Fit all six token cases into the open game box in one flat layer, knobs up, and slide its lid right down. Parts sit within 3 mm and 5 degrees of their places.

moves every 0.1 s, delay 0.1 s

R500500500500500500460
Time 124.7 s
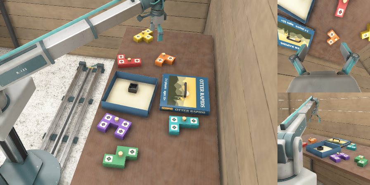C545 R524707558502600500467501594096e502656547

R499501503501503499460
R498503509502507498460
R496507520505516496460
R493512532509526494460
R490516542512535493464
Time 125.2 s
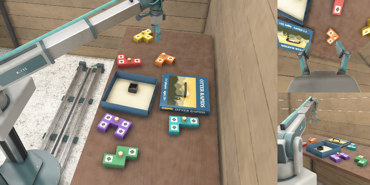C545 R523709564506600504481497598058e499658549

R488518549514540493500
R488519552514543495500
R488520553515544497500
R489520554516544499500
R488520554516544501500
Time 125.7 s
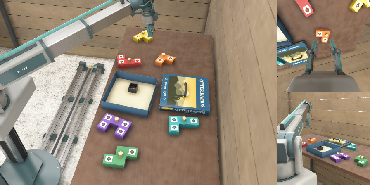C545 R518716582518597516534479592037e489665559

R488520554516543503500
R488522554516543504500
R488522554516543506500
R488522553516544507500
R488523553516544508500
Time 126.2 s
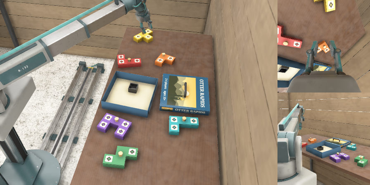C545 R512726607525594524584466542037e479676578

R489524553515543509500
R489524553515543510500
R490526553515543511500
R491527552515543511500
R491528552514543512500
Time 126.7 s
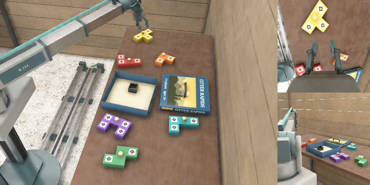C545 R507736629528592527595478477037e473686596

R493529547513541511500
R495529542512537511500
R498526531510530508500
R500521520507521506500
R501513510504513504500
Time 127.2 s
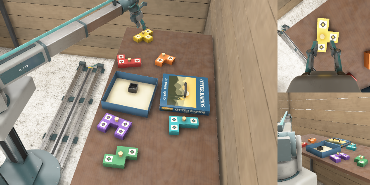C545 R505748645528592527573497432037e472696611

hold
R501503501
R500501500501500500500
R500500500
hold
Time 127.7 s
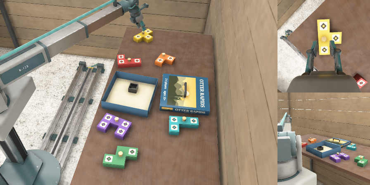C545 R505749646528592527570500428037e472698612

hold
R503506502
R505514504
R508522506
R508525507
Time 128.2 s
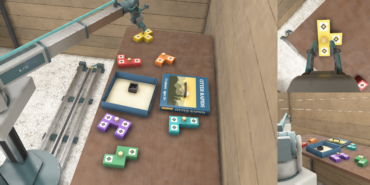C545 R506752647528592528570500428037e473699613

R507521506
R505515504
hold
R501503501
hold
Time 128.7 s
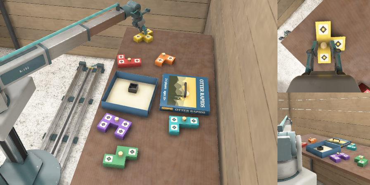C545 R508759649528592528570500428037e476706615

R500500500500500500463
R500500500
hold
hold
hold
hold
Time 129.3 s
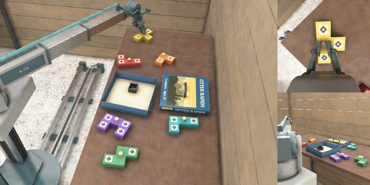C545 R508759649528592528570500428019e475706615

hold
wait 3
R500493500
R499484499
R497467493500498500500
R494456484500496500500
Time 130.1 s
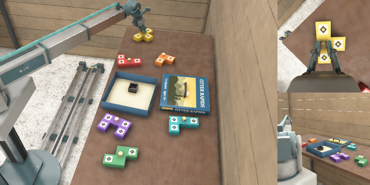C545 R508756649528592528570500428018e475705615

R490454468500494500500
R485460454500494500500
R481473443500493500500
R479483437500493500500
R479492434500493500500
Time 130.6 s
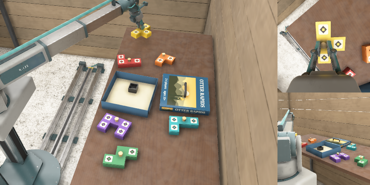C545 R503740630525592530576500435018e471689595

R478496433500493500500
R478499432500494500500
R478500433500494500500
R479500432499494500500
R478500433499493500500
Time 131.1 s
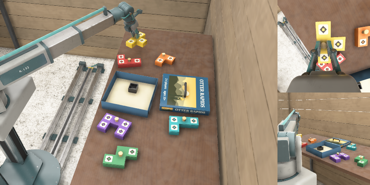C545 R494739602522592533582500443018e462689567

R478500432499493500500
R478500433500493500500
R478500433500493500500
R478500433500493500500
R478500433500493500500
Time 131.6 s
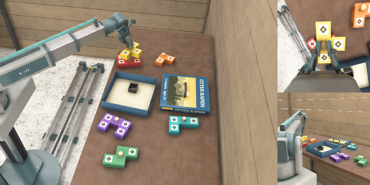C545 R486739573519592535588500452018e454689540

R478500433500494500500
R478500432499494500500
R478499433499494500500
R478499433499493500500
R478499433500493500500
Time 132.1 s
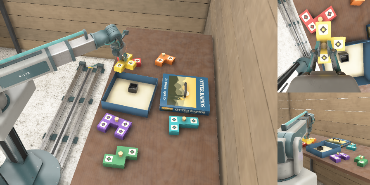C545 R477739545516592536592500460018e446689513

R478500432500493501500
R478500432500493501500
R478501433499493500500
R479503434499494500500
R480505439499494500500
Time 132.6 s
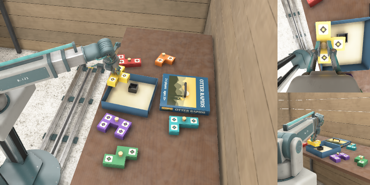C545 R470739519512592538595500469018e440690493

R483508447500495500500
R488509463500496500500
R492510477
R496507489499498500500
hold
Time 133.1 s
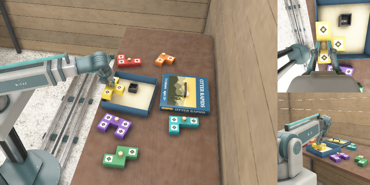C545 R464743501510592539597500475018e434693475

hold
hold
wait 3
R501503500
R501506500501501501500
R501512500
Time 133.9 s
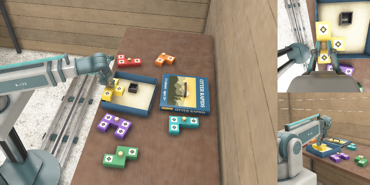C545 R465744501510592538597500475018e435694475

R501516500
R500519500500500500500
R500520500
R500521500
R500520500
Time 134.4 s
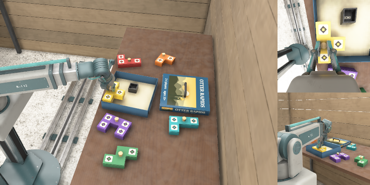C545 R465751501509592539597501475018e435700475

R500518500
R499516500
R500511500
R500508500
hold
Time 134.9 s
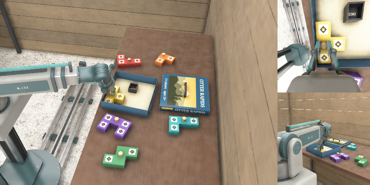C545 R465758501509592539597501475018e435705475

hold
hold
R500501500500500500510
R500501500500500500505
hold
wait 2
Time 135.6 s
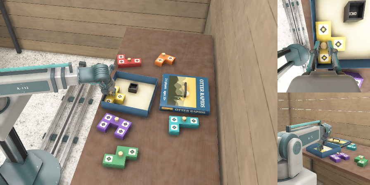C545 R465758501509592539597501475023e435706475

hold
R500492500
R500484499499500499500
R500473498498499495500
R502468494494497490500
R505469480486494483500
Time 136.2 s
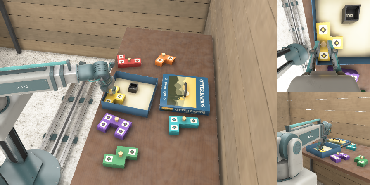C545 R465751500513592537597496476023e433700475

R509475464477492478513
R511484451468489480500
R513491443463487487500
R513498439460485499500
R513502438462485509500
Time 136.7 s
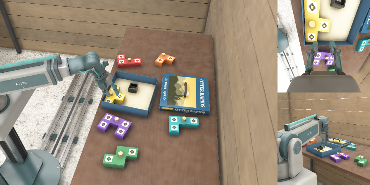C545 R470744481532595501595468501036e427693476

R511506442468486518500
R510510449476487522500
R507513463485490521500
R504513476492493516500
R501509489
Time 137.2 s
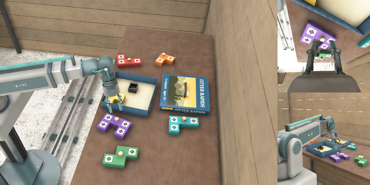C545 R474748462511596473597496525036e443695474

R500505495498499504500
hold
hold
R500500500
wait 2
R501507498
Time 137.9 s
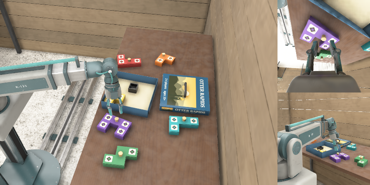C545 R474749461508596472597500526036e445696473

R501514496
R502522494
R502525493
R502521494
R501516495
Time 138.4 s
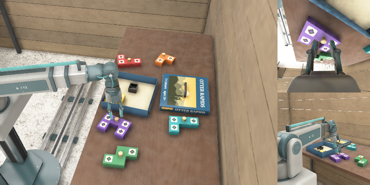C545 R474756459508596472597500525036e445703472

hold
hold
hold
R500500500500500500464
hold
hold
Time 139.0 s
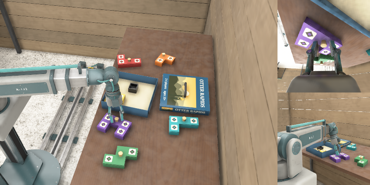C545 R475759458508596472597500526036e446704471

hold
hold
hold
hold
hold
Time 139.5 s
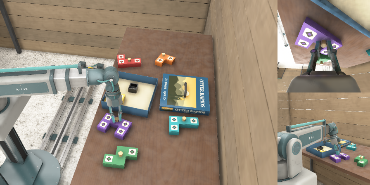C545 R475759458508596472597500526018e446704471

R500493500
R500485500500501500500
R500475500500509500500
R499469501500519500500
R500466503500531500500
R501467505500538501500
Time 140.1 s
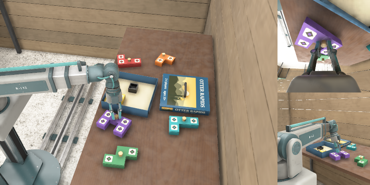C545 R475751458504596471599500513018e448697472

R503470509500542501500
R505474513500543501500
R506481520500544500500
R508488524500544500500
R510494528500544500500
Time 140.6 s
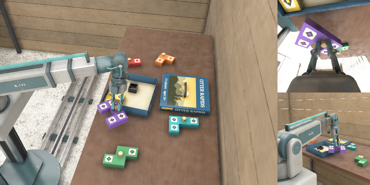C545 R476740463487596474589500454018e460688475

R511498529500544500500
R511499530500544500500
R511499530500544500500
R511499530500544500500
R511500531500544500500
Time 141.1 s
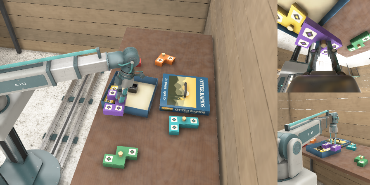C545 R480739474475596485550500413018e469687479

R511500531500544500500
R511500530501544500500
R511500530501544500500
R511500530501544500500
R512501530500544500500
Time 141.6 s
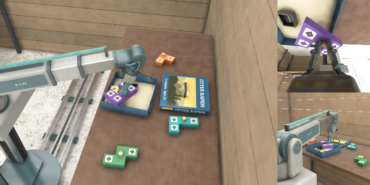C545 R484739487471596503489500401018e476687481

R512501530500544500500
R512503530500544500500
R512503529501543500500
R511505526501540500500
R509506522501535500500
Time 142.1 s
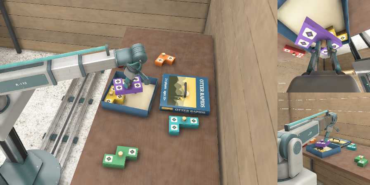C545 R489740500478596519432500427018e476688484

R506507515500526500500
R504507509500518500500
R502505504500510500500
hold
R500500500
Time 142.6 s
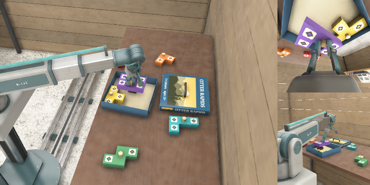C545 R491743506487596526410500457018e474691487

hold
hold
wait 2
R500503500
R499506500501499500500
R499512500
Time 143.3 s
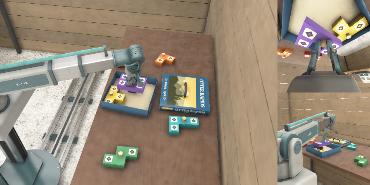C545 R491743506487596526410500457018e474691486

R499515499
R500518499
R500520500
R500521500
R500520500
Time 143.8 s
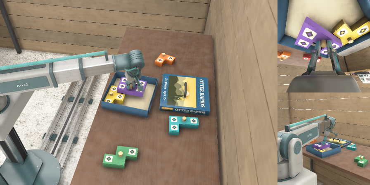C545 R491751506487595527410500457018e474696486

R500518500
R500516500
R500512500
R500507500
hold
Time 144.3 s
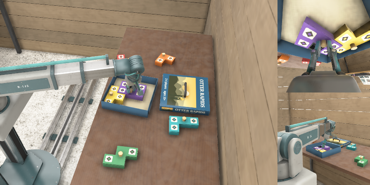C545 R491758506487595527410500457018e474703486

hold
hold
R500501500500500500510
R500501500500500500505
hold
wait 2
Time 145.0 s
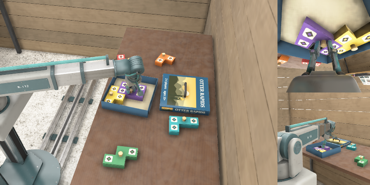C545 R491758506487595527410500457023e474704486

hold
R500492500
R500484499
R500472498501498499500
R499466495501496497500
R497467480503491492500
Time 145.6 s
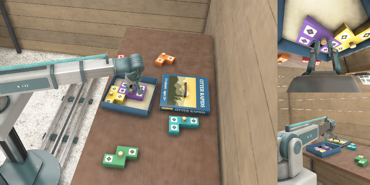C545 R491752506487595527410501456023e473698485

R493474462503487488513
R490484446503484484500
R489493438502483483500
R489498436500483483500
R489500435498482483500
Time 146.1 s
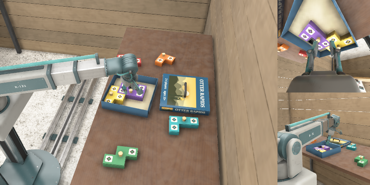C545 R489744491498595530421517442036e465692471

R489500435495482483500
R489500435493482483500
R488500434491483485500
R488500434490483486500
R488500434489482487500
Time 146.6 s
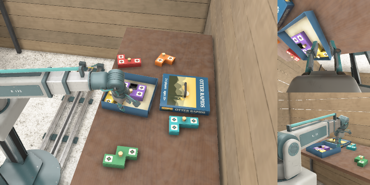C545 R485744463514595527444530423036e452692450

R488501434487482488500
R489501434486482489500
R489501435485483490500
R489501434484483492500
R489503435483483494500
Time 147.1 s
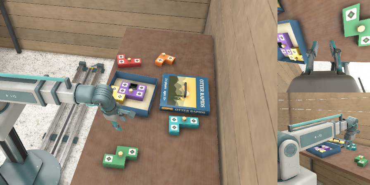C545 R480744433527595514474522406036e440692429

R491507440484484497500
R494510448485486498500
R497512464489489499500
R500512478492493500500
R501509490495496500500
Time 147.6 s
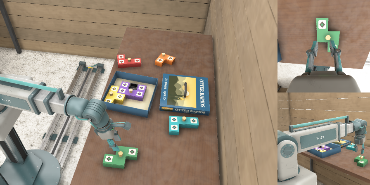C545 R478747412530595502494504400036e437695419

hold
hold
R500500500500500500500
R500500501
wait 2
R502507501
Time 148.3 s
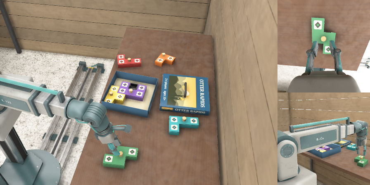C545 R478749409530595499497500400036e438696418

R505514501500501500500
R508522501
R509525500
R507521500
R505515500
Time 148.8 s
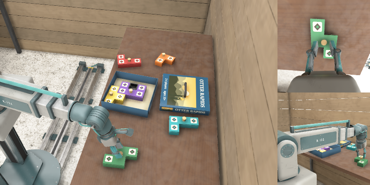C545 R481756410530595499496500400036e440701419

R503508500
hold
hold
R500500500500500500463
hold
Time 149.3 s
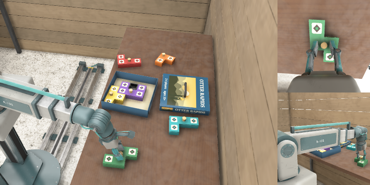C545 R482759410530595499496500400036e441705419

hold
hold
hold
hold
hold
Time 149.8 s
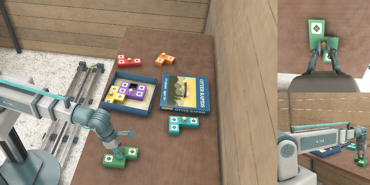C545 R482759410530595499496500400018e441705419

hold
R500493500
R500484501
R500469506500501500500
R501458514
R502455530500502500500
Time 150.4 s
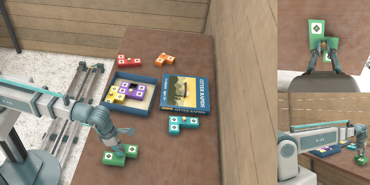C545 R482753411530595499496500400018e441701419

R504460544500503500500
R505472557500503500500
R505482563500503500500
R505491567500503500500
R505496568501503500500
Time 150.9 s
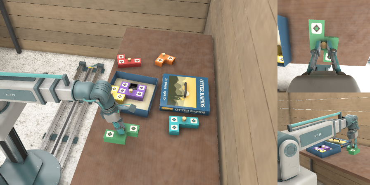C545 R483739431530595497492499400018e441689435

R506499568501503500500
R506500568
R506500568501502500500
R505500568500503500500
R505500568
